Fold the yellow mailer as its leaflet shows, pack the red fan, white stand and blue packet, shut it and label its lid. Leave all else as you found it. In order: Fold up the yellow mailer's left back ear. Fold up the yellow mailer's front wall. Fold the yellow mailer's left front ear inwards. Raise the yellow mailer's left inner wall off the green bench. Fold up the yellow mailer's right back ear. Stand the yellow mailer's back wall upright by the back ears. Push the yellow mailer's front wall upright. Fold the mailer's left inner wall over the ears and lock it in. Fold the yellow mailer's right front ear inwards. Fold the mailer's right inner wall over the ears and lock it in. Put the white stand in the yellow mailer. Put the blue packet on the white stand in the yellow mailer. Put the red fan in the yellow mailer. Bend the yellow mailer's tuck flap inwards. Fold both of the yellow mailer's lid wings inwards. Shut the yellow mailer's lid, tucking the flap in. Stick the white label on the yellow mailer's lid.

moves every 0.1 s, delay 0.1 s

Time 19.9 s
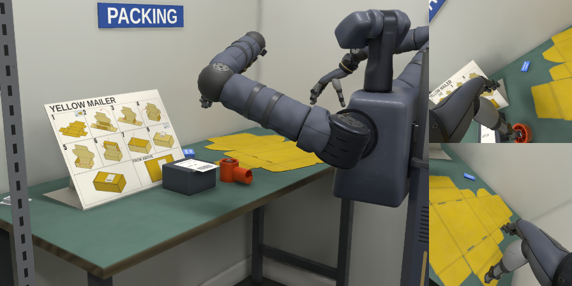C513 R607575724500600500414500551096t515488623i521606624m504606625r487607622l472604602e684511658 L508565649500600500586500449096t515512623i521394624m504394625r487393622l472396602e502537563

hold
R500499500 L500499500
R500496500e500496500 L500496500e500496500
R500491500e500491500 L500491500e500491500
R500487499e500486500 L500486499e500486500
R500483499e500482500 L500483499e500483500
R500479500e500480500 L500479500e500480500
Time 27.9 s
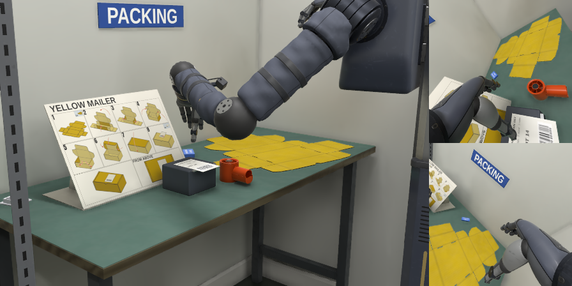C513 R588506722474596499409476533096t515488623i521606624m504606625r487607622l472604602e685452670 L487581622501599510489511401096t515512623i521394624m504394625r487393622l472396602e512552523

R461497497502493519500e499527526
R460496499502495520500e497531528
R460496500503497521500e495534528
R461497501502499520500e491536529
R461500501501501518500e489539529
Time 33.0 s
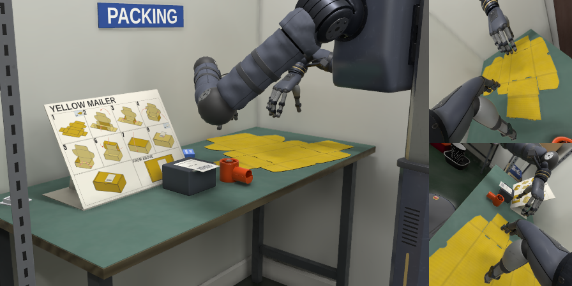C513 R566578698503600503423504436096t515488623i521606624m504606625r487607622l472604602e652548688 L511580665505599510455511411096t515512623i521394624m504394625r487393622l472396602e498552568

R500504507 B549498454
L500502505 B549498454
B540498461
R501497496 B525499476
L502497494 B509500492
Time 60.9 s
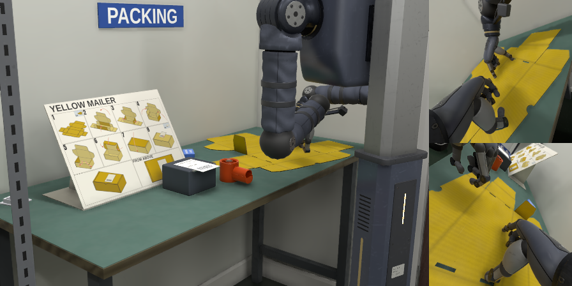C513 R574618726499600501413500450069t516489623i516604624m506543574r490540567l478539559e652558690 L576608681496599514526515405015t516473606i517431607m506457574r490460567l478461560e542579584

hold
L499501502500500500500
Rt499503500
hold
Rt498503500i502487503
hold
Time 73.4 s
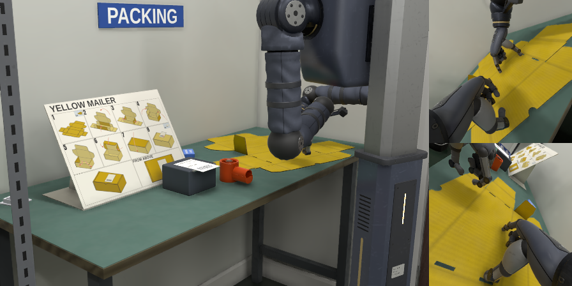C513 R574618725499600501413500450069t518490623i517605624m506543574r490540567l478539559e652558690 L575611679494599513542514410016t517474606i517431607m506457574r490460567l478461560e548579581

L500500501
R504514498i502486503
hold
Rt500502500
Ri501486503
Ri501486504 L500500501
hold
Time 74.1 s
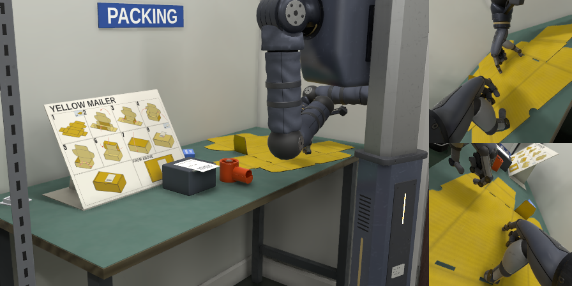C513 R574618725499600501414500450070t517490622i517605623m506543574r490540567l478539559e652558690 L575610679494599513542514410016t517475606i517431607m506457574r490460567l478461560e548579581

hold
hold
Ri501486503
hold
Rt500502500
Rt500502501
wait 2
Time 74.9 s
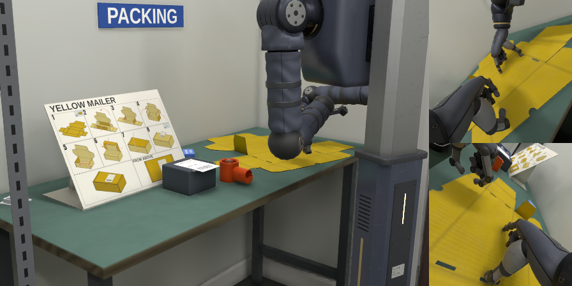C513 R574618725499600501414499449070t517489622i516605624m506543574r490540567l478539559e652558690 L575610678494599513542514410016t517475606i517431607m506457574r490460567l478461560e548579581

hold
hold
Rt499503500
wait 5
Ri501486504
hold
hold
hold
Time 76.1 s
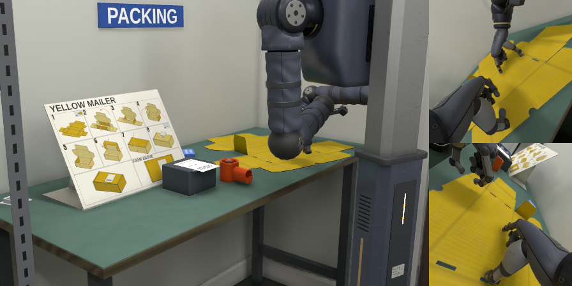C513 R574618725499600501414500449070t516490622i515605624m506543574r490540567l478539559e652558690 L575610678494599513542514410016t517475606i517431607m506457574r490460567l478461560e548579581

hold
hold
hold
hold
hold
hold
hold
hold
hold
hold
hold
hold
Rt499502500
hold
hold
hold
hold
hold
hold
Rt498502501
Ri502486503
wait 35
Ri502486504
hold
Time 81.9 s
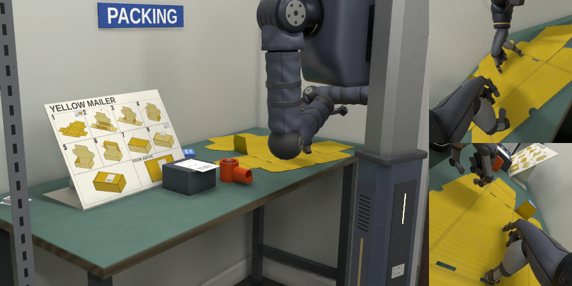C513 R574618725499600501414500450069t516490622i515605624m506543574r490540567l478539559e652558690 L575610678494599513542514410016t517475606i517431607m506457574r490460567l478461560e548579581

hold
Ri503486503
hold
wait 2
Ri502486504
hold
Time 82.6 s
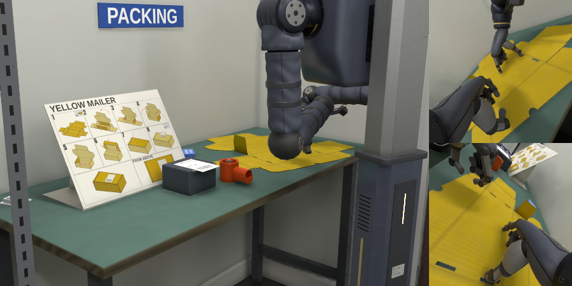C513 R574618725499600501414500450069t516490622i516605624m506543574r490540567l478539559e652558690 L575610678494599513542514410016t517475606i517431607m506457574r490460567l478461560e548579581

hold
hold
Rt498502500
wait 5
R503504499 L485501502497500499500
R503494501 L469502502495501498500
R500485510502501498500 L456502501493501497500
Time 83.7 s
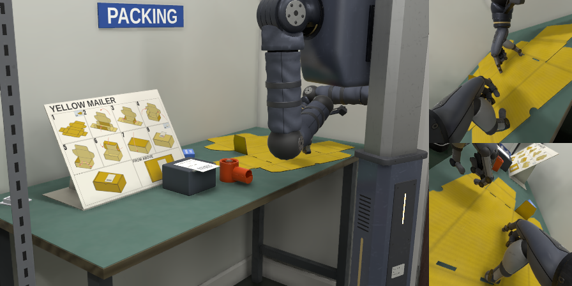C513 R575617725501600501414501450064t514492622i517597626m506543574r490540567l478539559e653558690 L569611679496599509542510410016t517475606i517431607m506457574r490460567l478461560e544579581

R495480521503504501500t500497501i500494501 L449501500492501496500e464498504
R492485530503507504500t501496501i498509498 L446500500491502496500e450495509
R490494537504508506500i498513497 L446501501491502496500e450492510
R489499540504508507500i499511497 L446503506492501497500e461491510
R488499540504508507500 L449504512493501497500
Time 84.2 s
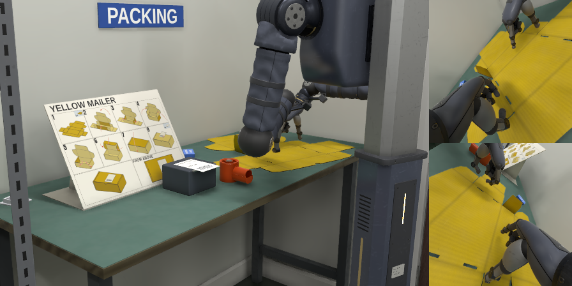C513 R571611739495600507409498459070t515488623i516602625m506543574r490540567l478539559e648555695 L544611679502600495539495408016t517475606i517431607m506457574r490460567l478461560e522576585

R489499539504508507500 L455507523495501498500
R490499539505508507500 L462509533
R491504533504507506500 L468512536
R493509525503506504500 L474514533500500500500
R497513513502503502500 L486517519
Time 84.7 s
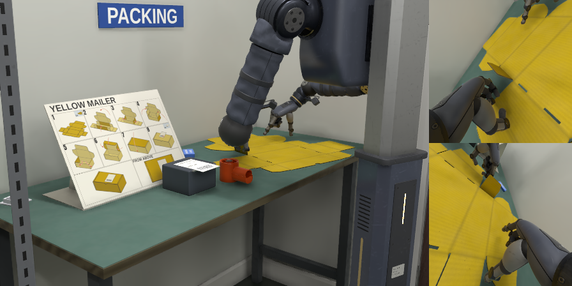C513 R565612759484598514405489472071t515488623i516605624m506543574r490540567l478539559e636550699 L522616693505599489538488408016t517475606i517431607m506457574r490460567l478461560e514572598

R500513503 L496518505
R504509493 L504513494
R508503488 L507504490e507505490
R512501485 L509501488
R511500484 L509501488
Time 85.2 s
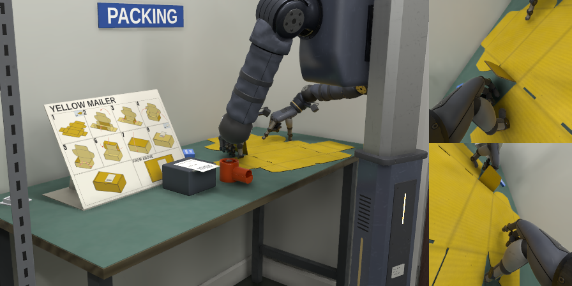C513 R567617758483597516405488473071t515488623i516605624m506543574r490540567l478539559e640554696 L521622694505599489538488408016t517475606i517430607m506457574r490460567l478461560e517573596

R511500484 L509501487
R510500485 L508501487i500501501
R510500484 L508501487
R511501484 L508501488
R511501485 L509501488
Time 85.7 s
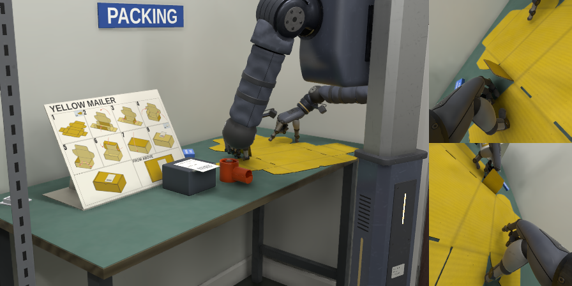C513 R572616750483597516405488473071t514488623i516605624m506543574r490540567l478539559e651558691 L526622687505599489538488408016t517475606i517431608m506457574r490460567l478461560e518575590

R510500485t501500500 L508501488
R510500486 L508501488
R508500488 L507500490
R504496494t502499500 L504497495
R500490498t501499500e507496503 L501491499
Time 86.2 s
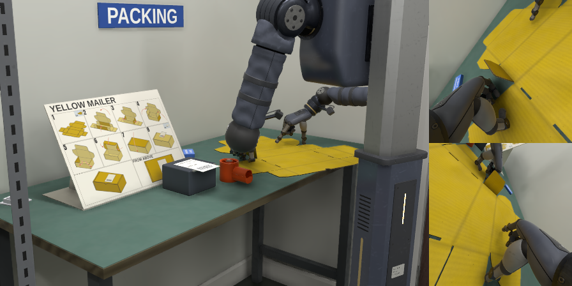C513 R578616743483597516404488473071t515488623i516605624m506543574r490540567l478539559e659560686 L530622682505599489538488408016t517475606i517431608m506457574r490460567l478461560e520576585

R493481497 L502482496
R489476493t499501500 L505478492
R491483493 L505485492
R497494497
L500500500
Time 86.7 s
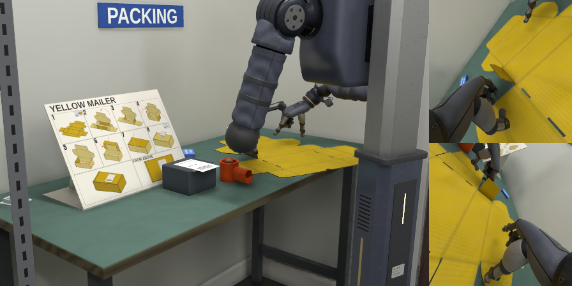C513 R574608740483597516404488473071t515488623i516605624m506543574r490540567l478539559e661558688 L531614679505599489538488408016t517475606i517431608m506457574r490460567l478461560e519576584

hold
R500500500
hold
L500499498
hold
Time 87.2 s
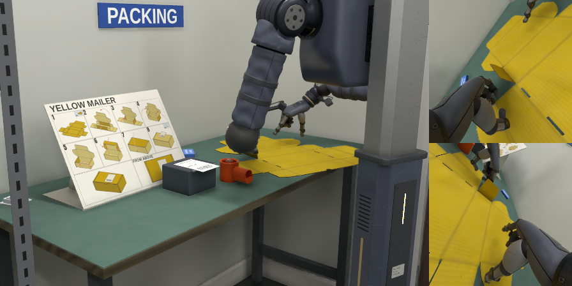C513 R574608740483597516405488473071t515488623i516605624m506543574r490540567l478539559e661558688 L531614679505599489538488408016t517475606i517431608m506457574r490460567l478461560e519576584

hold
hold
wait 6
B499500500
B490500495
B475500488
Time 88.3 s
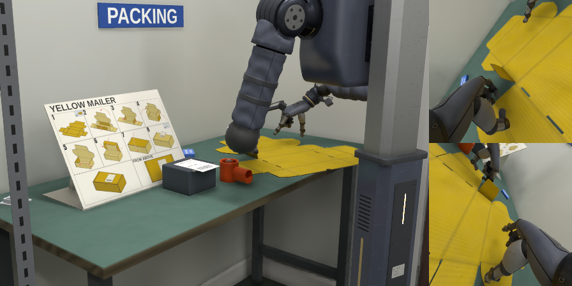C513 R575608740484597516404488473071t515488623i516605624m506543574r490540567l478539559e662558686 L532614678505599489538488408016t517475606i517431608m506457574r490460567l478461560e520576583

L502498497 B463501482
B461501482
B469500486
B485500495
hold
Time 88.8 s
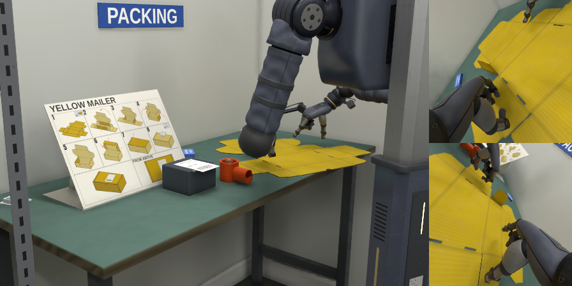C513 R592607725484597518403488479071t515488623i516605624m506543574r490540567l478539559e675558668 L546613666504599489533489406016t517475606i517431608m506457574r490460567l478461560e527576573

L497503505
hold
hold
hold
hold
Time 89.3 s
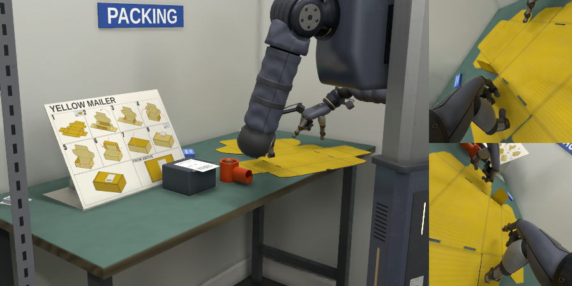C513 R591607726484597517403488479071t515488623i516605624m506543574r490540567l478539559e674558669 L545613667504599489533488406016t517475606i517431608m506457574r490460567l478461560e527576573

hold
hold
hold
hold
hold
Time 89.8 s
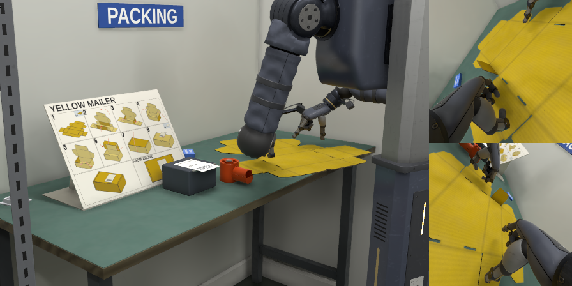C513 R591608726484597517403488479071t515488623i516605624m506543574r490540567l478539559e674558669 L545613667504599489533488406016t517475606i517431608m506457574r490460567l478461560e527576574

hold
hold
hold
hold
hold
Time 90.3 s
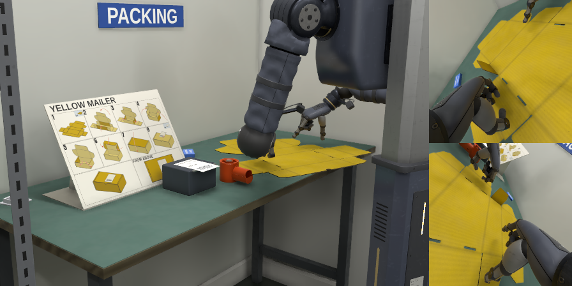C513 R591608726484597517403488479071t515488623i516605624m506543574r490540567l478539559e674558669 L545614667504599489533488406016t517475606i517431608m506457574r490460567l478461560e527576573

hold
R496503489498496496500 L512498493506502501500
R492507477495492493500 L525496487512505502500
R490508470494489491500 L532495482515506503500
R489509468494488490500 L534495481516506503500
R489512469494489490500 L536496482517506503500
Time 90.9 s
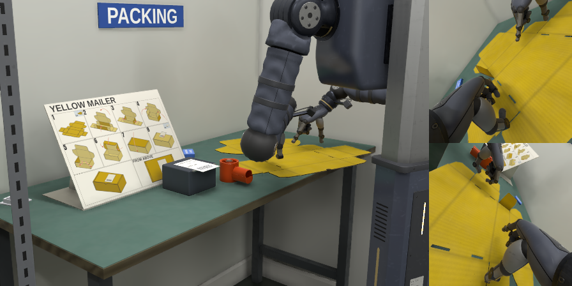C513 R588611716493599509406497467071t515488623i516605624m506543574r490540567l478539559e670558671 L555612662500600506526506404016t517475606i517431608m506457574r490460567l478461560e531576560

R491515474494491491500 L537497485517506504500
R495516484496494495500 L539499488517507504500
R498515494 L542501491517507503500e520497477
R500515499 L545505496517507503500e525499483
R500514500 L546508501517506503500e531500490
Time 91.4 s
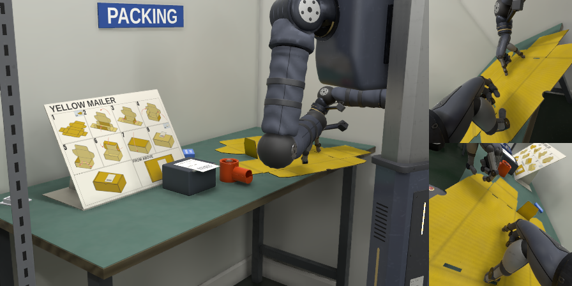C513 R585618707502600502410502456071t515488623i516606624m506543574r490540567l478539559e665560671 L579611657497591541512541409016t517475606i517431608m506457574r490460567l478461560e542575545

R501515499i499500500 L542515503515505503500e530501496
L533522504512505502500
L518527503
L505525503502501500500
Rt501501500 L499515503
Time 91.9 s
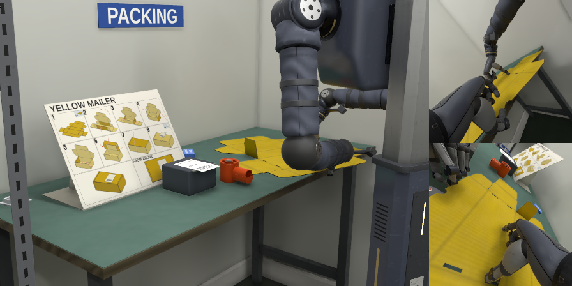C513 R585618707500600501410500456072t515487623i515606624m506543574r490540567l478539559e664560670 L595621658497583556504556417016t517475606i517431608m506457574r490460567l478461560e552576547

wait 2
Ri499500500
L498501501
Rt501502500
Rt501503501
Rt501504501
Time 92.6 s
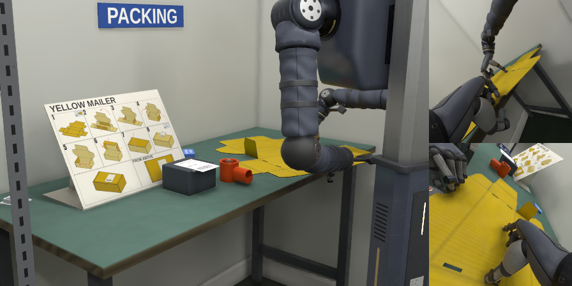C513 R585618707500600501410500456073t515487622i515606624m506543574r490540567l478539559e664560671 L594623658497583556504556418016t517475606i517431608m506457574r490460567l478461560e552576547

Rt502505501
hold
Ri499499500
hold
R499513499500501497500
Rt501505501i499497501
Rt501504501
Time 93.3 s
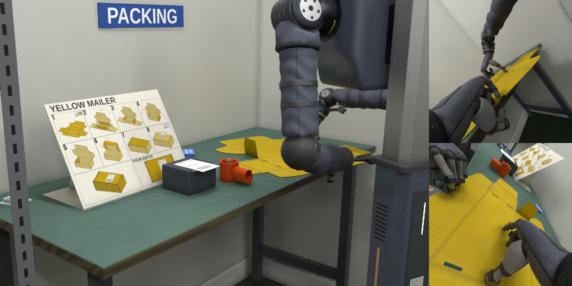C513 R585618707501600501410501456072t515488622i515607623m506543574r490540567l478539559e664560671 L594623658497583556504556417016t517475606i517431608m506457574r490460567l478461560e552576547

hold
Ri499496501
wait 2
Ri499496501
hold
Ri498495501 L495501507
L490500514
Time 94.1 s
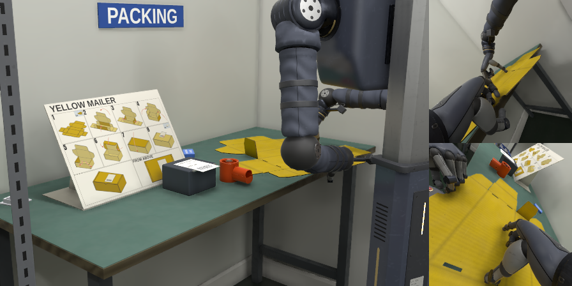C513 R585618707500600501410501456073t515487622i515607623m506543574r490540567l478539559e664560671 L594623659497583556504556417016t517475606i517431608m506457574r490460567l478461560e552576548

Ri499494501 L489496516497500500500
Ri499492502 L492490512493500500500
Ri499490503 L493483511489499499500
Ri499488504 L493479512485499499500
Ri500486504 L491477514484499499500t499499500
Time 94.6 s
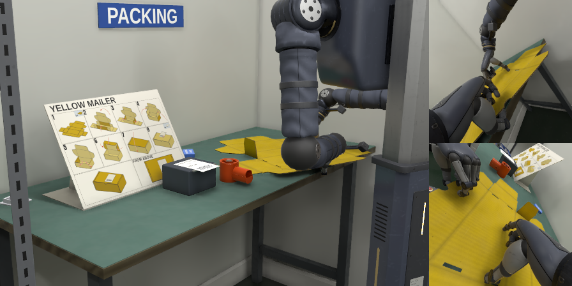C513 R585618707500600501410500456073t515487622i514606623m506543574r490540567l478539559e664560671 L589617665497590543506543410017t518477607i517431608m506457574r490460567l478461560e552577552

Ri501485504 L489476514485498499500
L485478513487497499500t499498499
L480482512490496499500
Ri503486504 L475486512492496499500t499497498
L473489513493496499500t498497498e483501522
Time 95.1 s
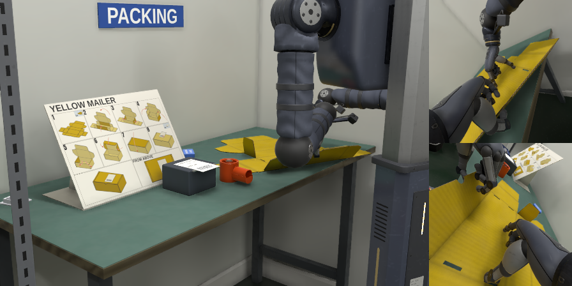C513 R584618707500600501410501457071t516488622i512605623m506543574r490540567l478539559e664560671 L580607670498598521512522403018t518477607i517431608m506457574r490460567l478461560e550579563

Rt499504501i504486504 L472492514493496499500t498496498e475499525
Ri505486504 L471496514494496500500t497496498e472497525
L471500515495496500500e470496523
Ri505486504 L471503516495497499500e475496521
Ri505486504 L474506519496497499500e484496518
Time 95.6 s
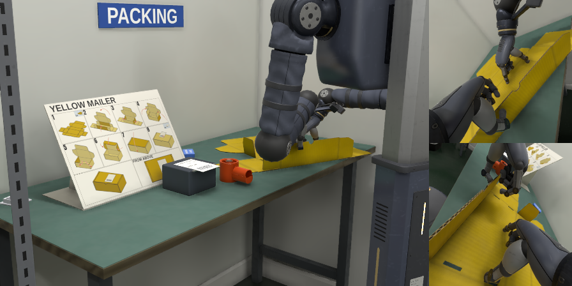C513 R584618707500600501410500457071t516488622i513605624m506543574r490540567l478539559e664560671 L568606675498599512517513402017t517476606i517431608m506457574r490460567l478461560e536578575

Rt498504501i506486504 L478509521498498500500
L483512521t498497499
L486513518
Ri506486504 L493505508e492498506
Rt497504501 L501493494e487497500
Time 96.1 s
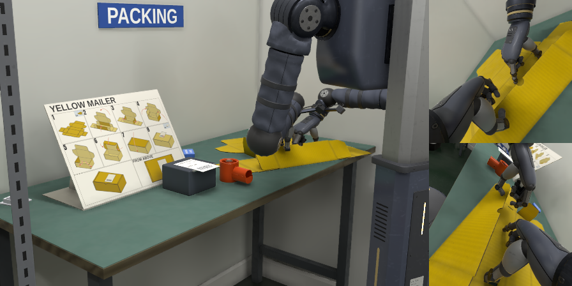C513 R584618707500600501409500458071t517488623i514605624m506543574r490540567l478539559e664560671 L561609683498599510518511402015t516474605i517431608m506457574r490460567l478461560e533576581

L505487482e489499492
Ri506486504 L507487474e499502482
L507492471t500499500e506504475
Rt496504500 L506496472t500500501e504502474
L502495472
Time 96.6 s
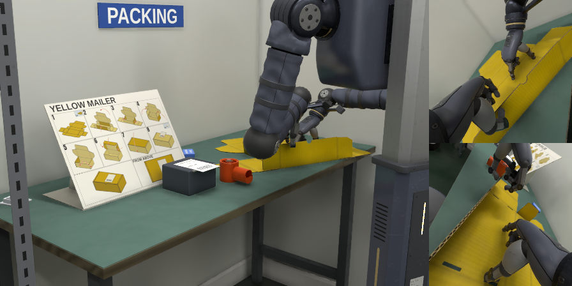C513 R584618707500600501409500458071t516488623i515605624m506543574r490540567l478539559e664560671 L565603669498599511519511402014t516473606i517431608m506457574r490460567l478461560e531577572

Rt496504500 L496489473t501501501
Ri506486504 L493486477
Rt498503501 L492486484t501501500
L495491491
Lt500501500
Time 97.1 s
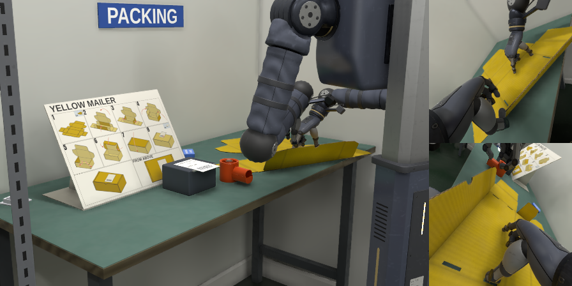C513 R584618707499600501409500458069t514490623i516605624m506543574r490540567l478539559e664560670 L562597658498599511519511402015t517474606i517431608m506457574r490460567l478461560e528576563

hold
Rt499503500
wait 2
Rt499503501
L499501503
hold
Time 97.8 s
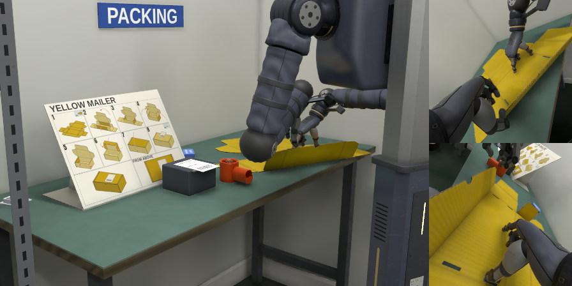C513 R584618707499600501409500458069t515490623i516605624m506543574r490540567l478539559e664560670 L562597658498599511519511402016t517475607i517431608m506457574r490460567l478461560e528576563

L500501502
Rt500503500i505487503
hold
hold
Rt500503501i504486504
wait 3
Rt500503501
hold
Rt500502500
hold
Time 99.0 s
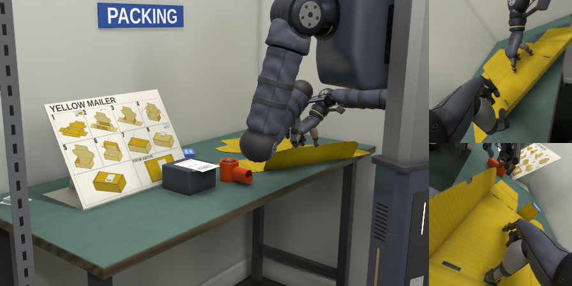C513 R584618707499600501409500458069t515490622i516605624m506543574r490540567l478539559e664560671 L562597658498599511519511402016t517475607i517431608m506457574r490460567l478461560e528576563

Rt501502500
Rt501502501 L499501499t500505500i500495499
L497501491501498500500t498512504i498487504
L495503482503495501500t497515510i498487509
L494504473504493502500t498510509
R505514497 L493505466505492502500t499505505i500495505e497490457
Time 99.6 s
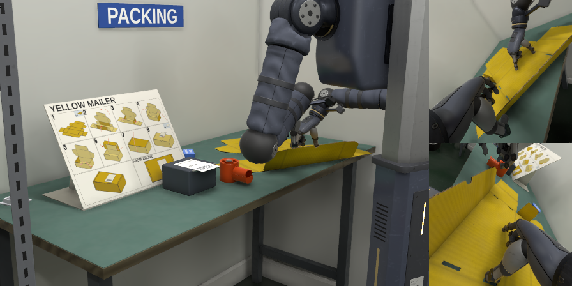C513 R584618707499600501409500457069t515490623i516604624m506543574r490540567l478539559e664560671 L560598649495599515526516405039t514490616i515417617m506457574r490460567l478461560e528574553

Ri504487503 L491506463505491502500t500502502
L490508464505491501500
L490514473504493501500t501501500
L490521485503495501500
L491526499502497501500
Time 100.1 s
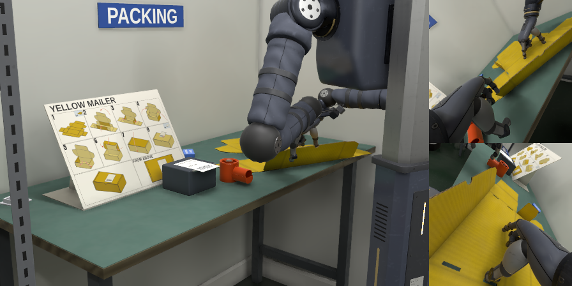C513 R584618707499600501409500458069t515490623i515604624m506543574r490540567l478539559e664560671 L555604635491597522537524410041t515492617i515414618m506457574r490460567l478461560e527566533

L493526509
L495522512e498504510
L495515511
Rt501502500 L492505514
L490495520
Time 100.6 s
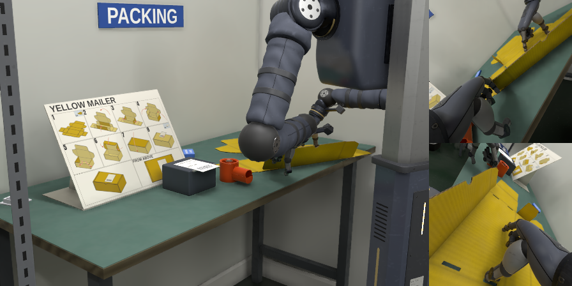C513 R584618707499600501410500457069t515490623i515605624m506543574r490540567l478539559e664560671 L552613640490597523538525411041t515492617i515415618m506457574r490460567l478461560e526568536

L491491524
L494490526
L499491527
L504491527
L510493526i500498500e509511527
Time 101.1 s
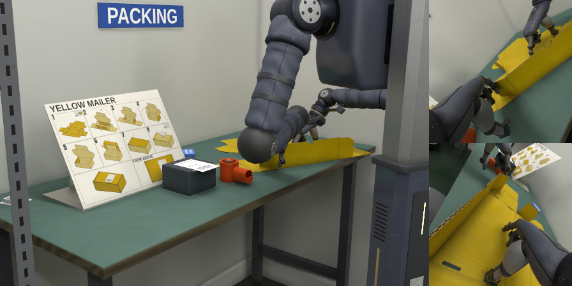C513 R584618707499600501410500457069t515490623i515605624m506543574r490540567l478539559e664560671 L550608653490597523538525411041t515492617i515416618m506457574r490460567l478461560e527573548

L515495524e512510526
Ri504487504 L520497520i500497500e517509522
L523500515e520507517
L525502510e520506513
Rt502502501 L526504505e520505508
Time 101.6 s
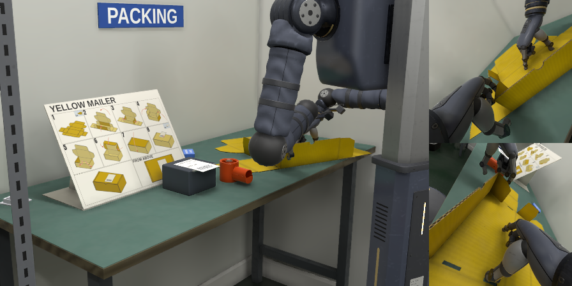C513 R584618707499600501410500457068t515490623i517602625m506543574r490540567l478539559e664560671 L561607662490597523538525411042t515492617i515413618m506457572r490460567l478461560e535577558

Ri502488503 L530507501e520504504
Ri501492501 L529511498
Rt500498500i501497500 L525513495i501501500
Rt498496500i501500500 L518512496m500499504
Ri502501500 L500507504i501502500m500498508
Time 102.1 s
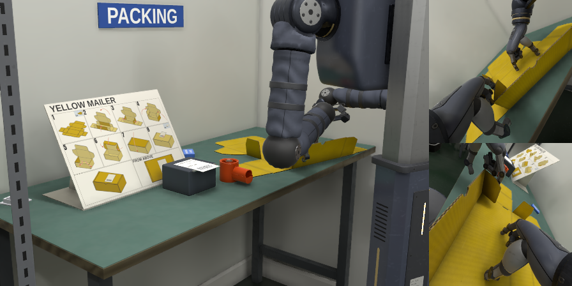C513 R585618707498600501410499457065t516489623i515593626m506543574r490540567l478539559e664560671 L571608659490597524538526411042t515492617i515413618m506458568r490460567l478461560e543578557

Ri503501500 L484501513m500498509
Ri503502500 L473497513i500502500m500499505
L469495505m500500499
L471496497
L475497493e479494491
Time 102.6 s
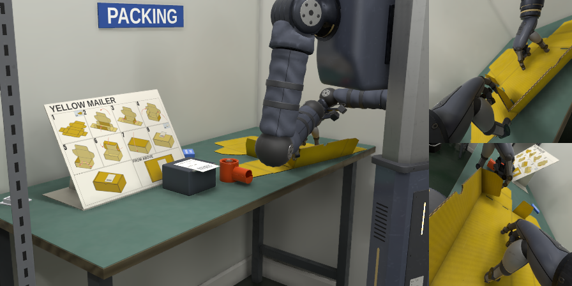C513 R585618707498600500410498457066t515488623i515596626m506543574r490540567l478539559e665560671 L559607662490597523538525411041t515492617i515415618m506456575r490460567l478461560e535577558

L480497491i500499500
L485493489
Rt500499500 L491484485
L496475483
L499474485
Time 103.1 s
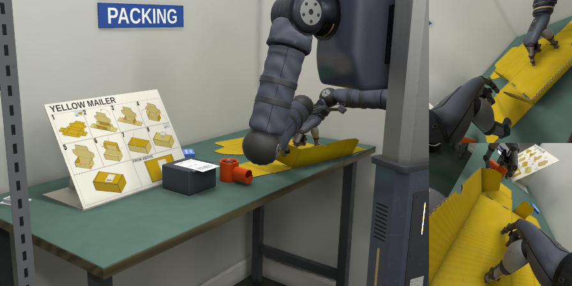C513 R585618707498600500410498457067t515487623i516596626m506543574r490540567l478539559e664560671 L553599654490597523538525411042t515492617i515415618m506456575r490460567l478461560e529574551

Ri502501500 L500478489
L500488495
Rt500500499
hold
hold
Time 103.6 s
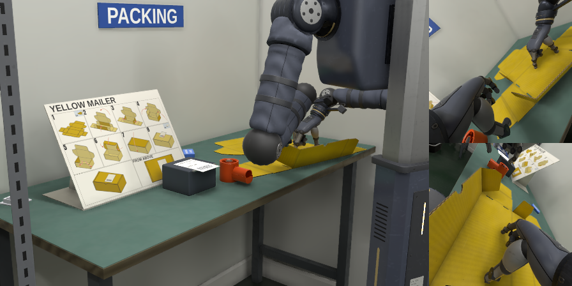C513 R585618707498600500410498457068t515488622i516597626m506543574r490540567l478539559e664560671 L554593650490597523538525411042t515492617i515415618m506456575r490460567l478461560e529574549

Rt500501500
Rt500501501
L498501502
Ri502498501
hold
hold
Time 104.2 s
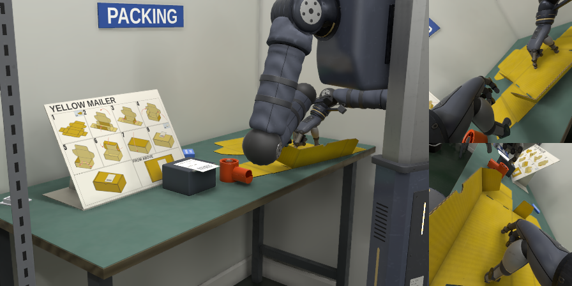C513 R585618707498600500410499457067t515489623i515598626m506543574r490540567l478539559e664560671 L553593651490597523538525411042t515492617i515415618m506456575r490460567l478461560e529574549

hold
hold
Rt500501500i502499500
hold
Rt501502500
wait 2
Rt500503500i502497501
hold
Ri502496501 L504504498499497500500e507502500
Rt500503501i502495501 L515509492499491500500e524504495
Ri502494501 L519518492500488500500e532505493
